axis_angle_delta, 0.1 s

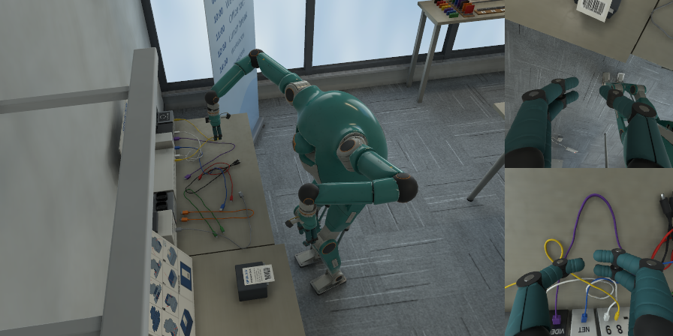R 401 -477 816, 3 9 -100, 14 99 9, 11, tips 0 -14 129, 12 14 130, -12 14 131. L 361 404 987, 1 -5 -100, 1 -100 5, 30, tips 0 24 145, 12 -23 146, -12 -23 146. Base. Camera 884 1300 2312, -26 -68 -69, -92 39 -5

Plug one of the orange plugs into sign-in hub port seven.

right position: 1.1 2.4 -1.1; rotation: 0.52 0.79 0.33 1.5; gripper: 1.1; thumb: 0.0 0.0 0.0; index: 0.0 0.0 0.0; middle: 0.0 0.0 0.0
left position: 0.0 0.0 -0.1; rotation: -0.19 0.98 0.03 0.1; gripper: 3.0; thumb: 0.0 0.0 0.0; index: 0.0 0.0 0.0; middle: 0.0 -0.1 0.0
base: 0.0 0.0 0.0
